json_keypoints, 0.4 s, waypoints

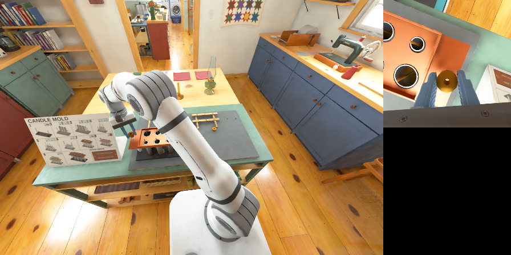R 468 412 188, -24 -11 -97, -43 90 0, 29. Base. Head -7 49. Camera 1 141 739, 65 -8 -75, -12 -99 0
{"arm": {"points": [496.0, 425.6, 303.8, 478.2, 390.1, 187.9, 457.0, 434.4, 188.0]}, "base": [0.0, 0.0, 0.000], "head": [-0.122, 0.855]}

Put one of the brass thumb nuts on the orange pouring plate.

{"arm": {"points": [495.3, 424.7, 294.0, 475.0, 394.3, 178.2, 458.7, 428.6, 178.3]}, "head": [-0.120, 0.855]}
